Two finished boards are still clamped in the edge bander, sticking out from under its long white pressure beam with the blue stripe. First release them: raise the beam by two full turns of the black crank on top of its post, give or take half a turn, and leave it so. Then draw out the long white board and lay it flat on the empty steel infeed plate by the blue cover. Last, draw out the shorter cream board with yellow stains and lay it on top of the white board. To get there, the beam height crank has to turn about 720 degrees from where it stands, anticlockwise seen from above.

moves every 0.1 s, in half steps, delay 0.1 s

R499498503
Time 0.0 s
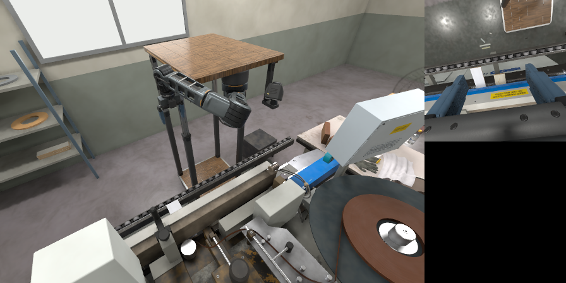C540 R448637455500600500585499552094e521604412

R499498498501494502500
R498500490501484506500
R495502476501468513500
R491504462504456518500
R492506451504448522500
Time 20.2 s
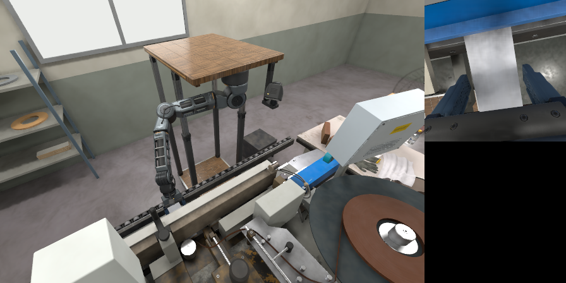C540 R446744384521592467415500447085e432641481

R499496503500500500460
R501496502500500500460
hold
R501496502500500500460
R499496503500500500460
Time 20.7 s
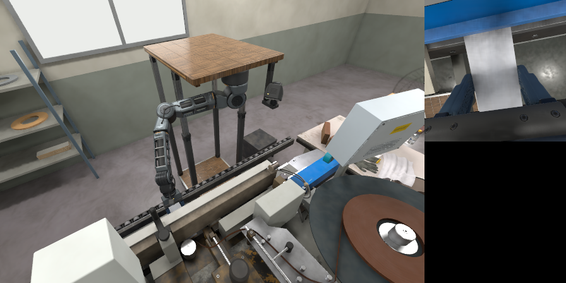C540 R446744384521592468415500447070e432641481

R499496503500500500490
R501496502500500500490
R502496504500500500490
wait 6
R495486509506500504500
R490476520512500507500
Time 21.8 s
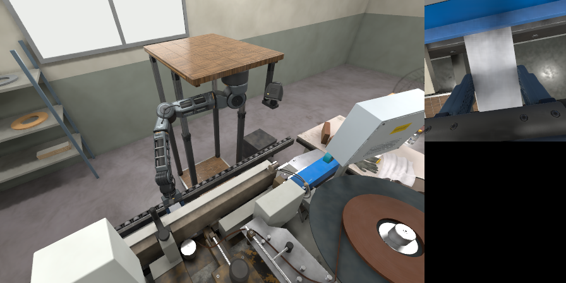C540 R446743385520593469415500447070e433640480

R478478539510500507500
R466490560
R459496572
R458494575500500500500
R456492576
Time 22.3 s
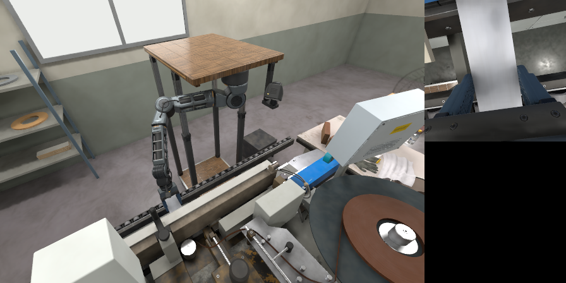C540 R437741399517595473415500447070e430635491

R454486572503496501500
R450454550507480506500
R450416521511464510500
R454390497512454512500
R465382486512450512500
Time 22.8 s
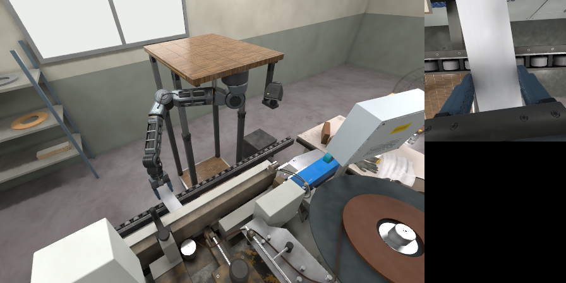C540 R424727409515597483429499429070e429626497

R489386481510448507500
R518394481506446499500
R546404481501444493500
R568414484498444486500
R592426488496446482500
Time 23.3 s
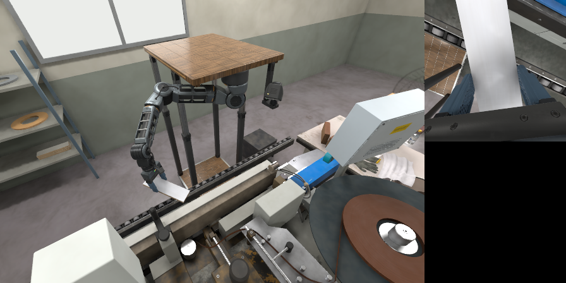C540 R430701404522598496471502404070e431616492

R609436493496450482500
R623448502497456484500
R630458508500460485500
R633468515500464487500
R633476520499470489500e506488484
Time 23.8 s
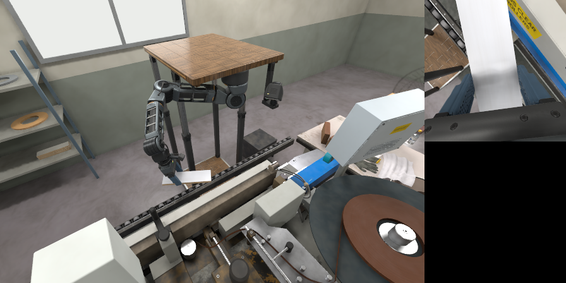C540 R461689404534594506511502401070e433613489

R633480524500474491500e507486481
R633484524501474493500e509488472
R633488524501476493500e510494464
R633492526501478493500e512494459
R632492527502480495500
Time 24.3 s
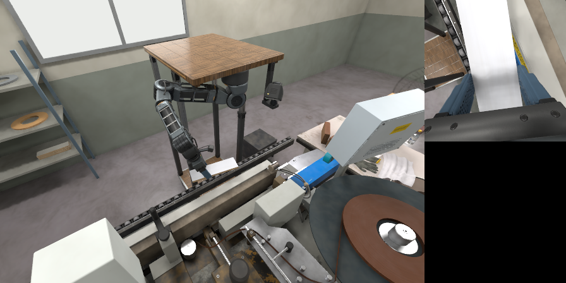C540 R495686411537592515534501406070e435609482

R633492529502480495500
R633492529500480496500
R630492532500482496500
R630490532502482495500e537492423
R629488535502482495500
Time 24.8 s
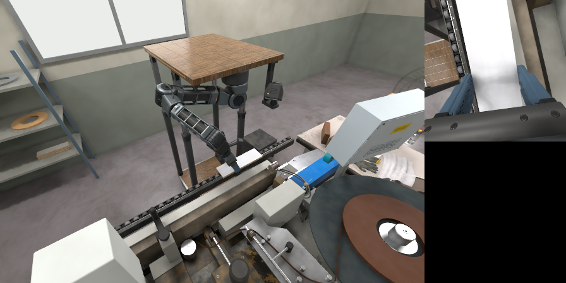C540 R532685420536590523552501415070e442608464

R629488535501480497500
R630488538501480497500
R630486541502482495500
R624484544502482495500e577494414
R622482545501482497500e588486415
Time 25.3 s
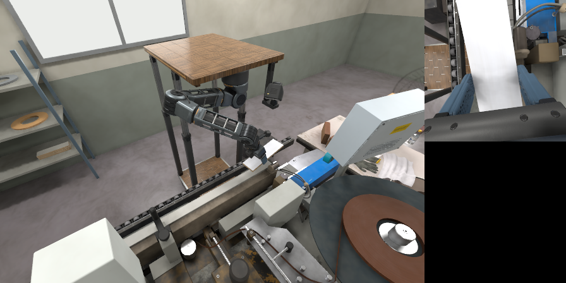C540 R565682431534589531566501425070e460606441

R623480546501484497500e599484419
R623482551501486497500
R622484553499488498500e607508426
R621490556498490501500e615518429
R620496559498494501500
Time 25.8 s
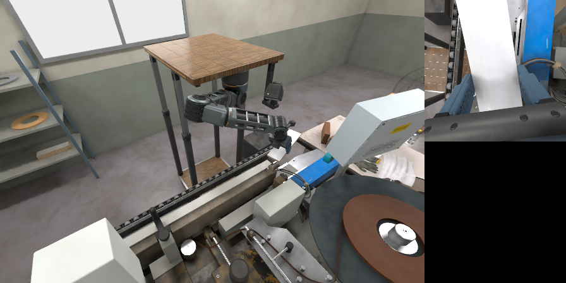C540 R596679444529589534575501434070e488605421

R617502562496500502500e634496451
R612508565495504503500e635506459
R607520565494508505500e643500471
R603534565492512506500e645510479
R594548560494516505500e637526487
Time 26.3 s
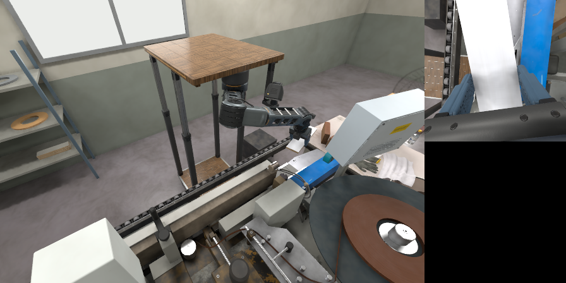C540 R622684459526592528572501430070e525604412

R583564554495518504500e627538494
R569578543496518502500e614538502
R556588536496518500500
R546592527497520499500
R538588524500520500500
